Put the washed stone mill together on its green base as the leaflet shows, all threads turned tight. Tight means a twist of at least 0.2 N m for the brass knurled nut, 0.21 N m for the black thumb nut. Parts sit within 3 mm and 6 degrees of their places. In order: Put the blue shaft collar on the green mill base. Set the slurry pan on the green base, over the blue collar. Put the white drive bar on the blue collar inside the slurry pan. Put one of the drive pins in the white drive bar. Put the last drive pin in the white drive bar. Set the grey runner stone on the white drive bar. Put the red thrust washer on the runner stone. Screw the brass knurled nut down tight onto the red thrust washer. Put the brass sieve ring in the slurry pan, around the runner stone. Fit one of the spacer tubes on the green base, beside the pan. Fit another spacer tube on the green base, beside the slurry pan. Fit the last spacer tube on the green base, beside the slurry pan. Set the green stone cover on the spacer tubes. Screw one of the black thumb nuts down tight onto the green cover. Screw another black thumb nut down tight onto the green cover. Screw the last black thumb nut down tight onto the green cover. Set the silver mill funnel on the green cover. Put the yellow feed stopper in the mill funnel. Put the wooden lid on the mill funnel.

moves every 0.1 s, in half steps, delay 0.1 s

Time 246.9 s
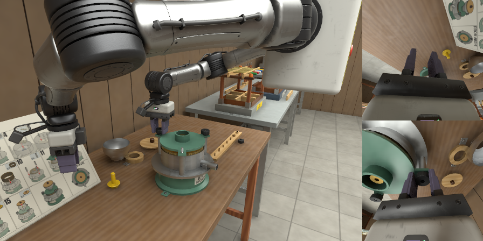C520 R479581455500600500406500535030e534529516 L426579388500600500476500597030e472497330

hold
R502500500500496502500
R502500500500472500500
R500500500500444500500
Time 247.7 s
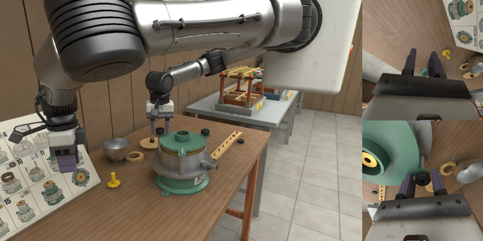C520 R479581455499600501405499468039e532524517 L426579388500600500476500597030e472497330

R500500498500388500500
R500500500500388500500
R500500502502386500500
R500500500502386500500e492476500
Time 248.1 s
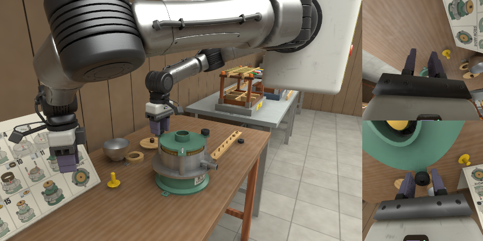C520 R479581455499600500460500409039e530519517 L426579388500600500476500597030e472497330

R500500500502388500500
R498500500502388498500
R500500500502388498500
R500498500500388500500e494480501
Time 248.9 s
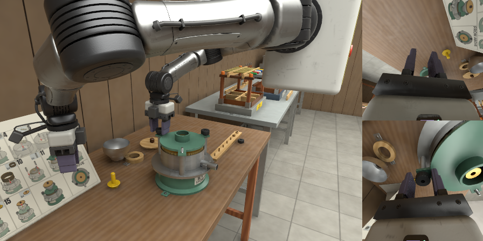C520 R479581455499600500595501468039e528511517 L426579388500600500476500597030e472497330

R500500500502386500500
R500500500502388498500
R500500500502388498500e495488495
R500500500500388500500
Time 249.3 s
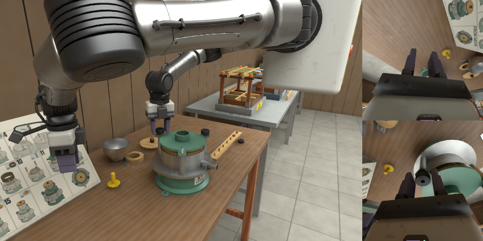C520 R479581455499600501587500549039e527509516 L426579388500600500476500597030e472497330

R500500500500388500500
R500500502502388500500e498486500
R500500500502388500500
R500498500500390500500
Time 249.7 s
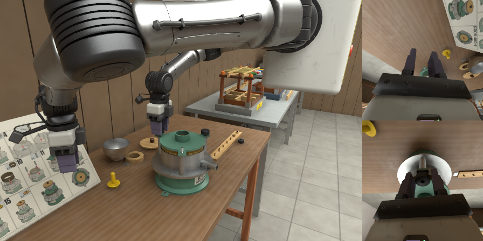C520 R479581455499600501522499598039e526507516 L426579388500600500476500597030e472497330

R500500500500406498500e498490498
R500500500502428500461
R500500500502460500500
R500500500500486500500
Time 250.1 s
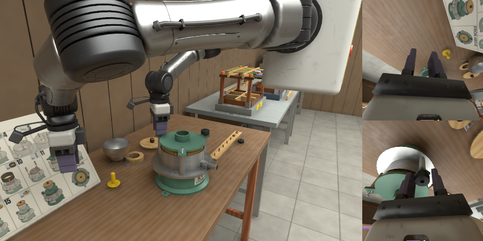C520 R479581455499600501461499592039e526505515 L426579388500600500476500597030e472497330

R500500500
hold
hold
R500500500500506500500
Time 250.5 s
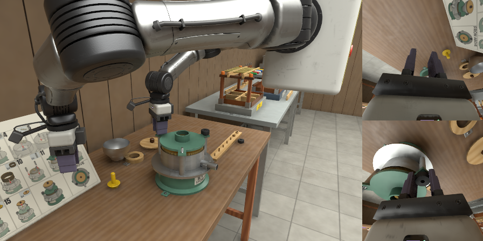C520 R479581455499600501458499591029e526505515 L426579388500600500476500597030e472497330

R500500500500528500500
R500500500500554500500
R500500500498582500500
R500500500498602500500e503504504
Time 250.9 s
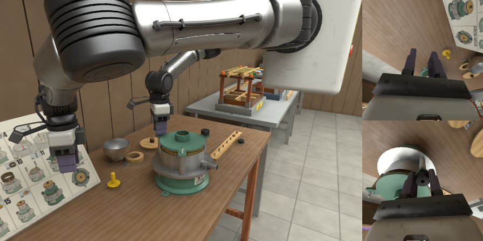C520 R479581455499600501485499599029e526507516 L426579388500600500476500597030e472497330

R500500500498612500500
R500500500498614502500
R500500500498612502500
R500500500498612502500e503508504
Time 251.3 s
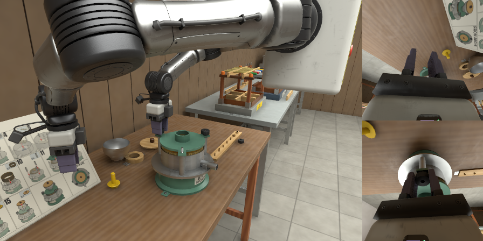C520 R479581455500600501562499578029e527509516 L426579388500600500476500597030e472497330

R500500500498614502500
R500500500499614504500
R500500500499614504500e506508507
R498500500499612504500
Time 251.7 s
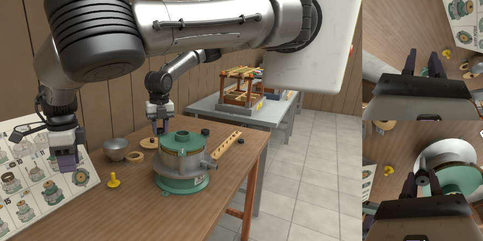C520 R479581455500600501600500506029e527511516 L426579388500600500476500597030e472497330

R498500500499612504500
R498500500499612504500
R498500500498612502500e505510505
R498500500500614502500
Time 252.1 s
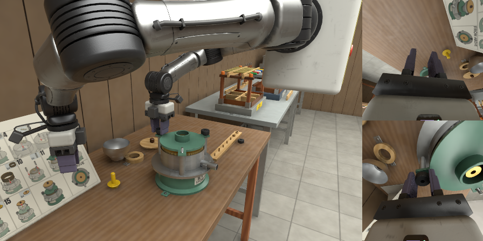C520 R479581455500600500572500431029e528514517 L426579388500600500476500597030e472497330

R498500500500614502500
R498500500501614504500
R498500500501612504500e507514503
R498500500500612502500
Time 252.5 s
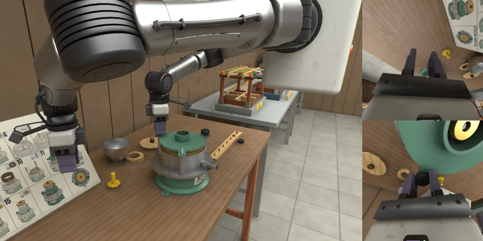C520 R479581455500600500497500400029e530518517 L426579388500600500476500597030e472497330

R498500500498614502500
R498500500498614502500e506520501
R498500500498612502500
R498500500498612502500
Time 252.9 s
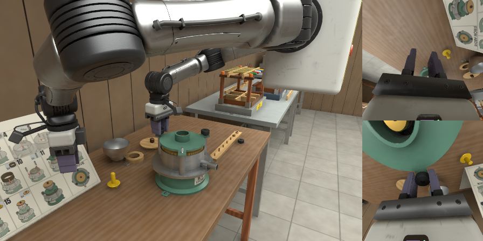C520 R479581455500600501424500435029e531522517 L426579388500600500476500597030e472497330

R498500500499612504500e510522500
R498500500499610504500
R498500500501594504500
R498500500501572504500
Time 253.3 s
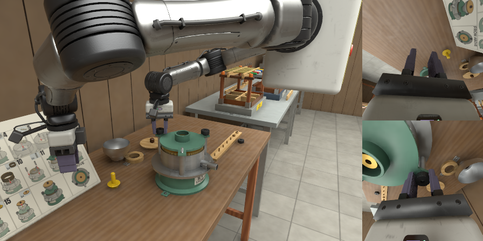C520 R479581455500600500401500511029e533527516 L426579388500600500476500597030e472497330

R498500500500540502500
R498500500500514502500
Re499494504
hold
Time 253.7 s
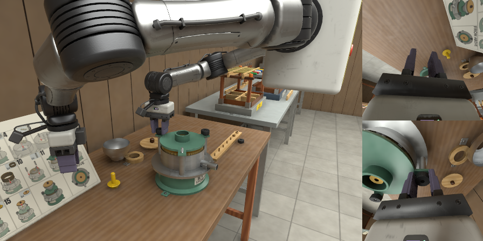C520 R479582455500600500406500535029e533528515 L426579388500600500476500597030e472497330

hold
R498500500500500502510
hold
hold
hold
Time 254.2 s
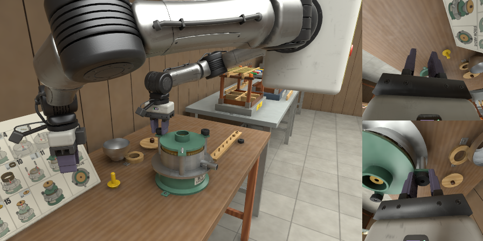C520 R479582455500600500407500535030e533528516 L426579388500600500476500597030e472497330

R500500500
hold
R502500500500494502500
R500500500500472502500
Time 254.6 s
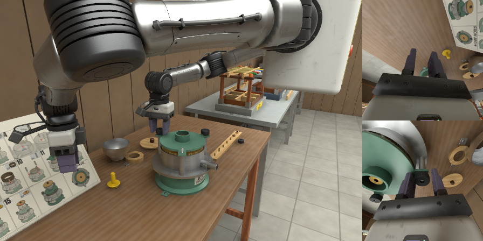C520 R479582455499600501406499535039e533528516 L426579388500600500476500597030e472497330

R500500500500446500500
R500500500500418498500
R500500500502398500500e491472506
R500500500502390500500
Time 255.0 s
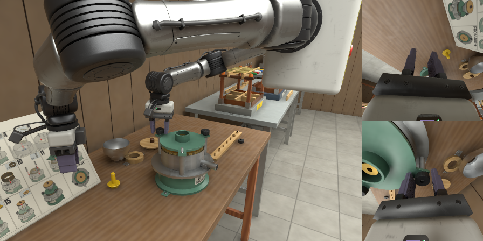C520 R479582455499600500401499489039e532524517 L426579388500600500476500597030e472497330

R500498500502388500500
R500500500502388498500
R500500500502388498500e492476500
R500500500500388500500
